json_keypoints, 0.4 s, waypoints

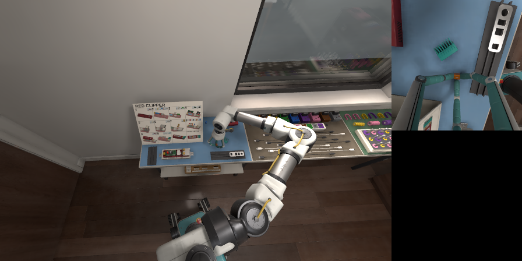R 468 -331 16, 0 0 -100, -77 64 0, 12, tips 0 -14 199, 12 8 199, -7 4 198. Base. Head -22 60. Camera 101 -35 1009, 46 -19 -87, -38 -92 0
{"arm": {"points": [468.2, -331.1, 136.4, 480.6, -341.7, 16.4, 456.1, -321.2, 16.3], "thumb": [0.0, -14.2, 199.3], "index": [11.7, 8.4, 199.2], "middle": [-7.4, 4.5, 197.9]}, "base": [0.0, 0.0, 0.000], "head": [-0.392, 1.049]}

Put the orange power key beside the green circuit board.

{"arm": {"points": [467.8, -331.2, 148.0, 475.6, -338.0, 28.1, 460.3, -325.1, 28.0], "thumb": [0.0, -9.6, 197.8], "index": [7.0, 3.2, 197.8], "middle": [-5.7, 3.4, 197.5]}, "base": [-0.2, 0.1, 0.000]}
